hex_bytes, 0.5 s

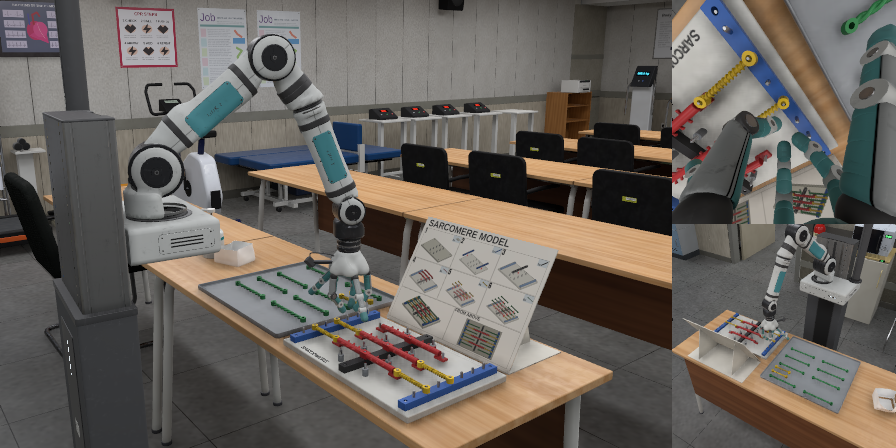R 26 604 1566, -1 100 0, 81 0 59, 20, tips 0 -18 147, 113 -37 129, 10 15 146, -11 15 146, -110 -36 132. Base. Camera 1404, 0 24 97, 100 1 0

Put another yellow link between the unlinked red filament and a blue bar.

CB6BCE7E37E57F27FFDF780080080080080080080080080080080080080C80480B800800800
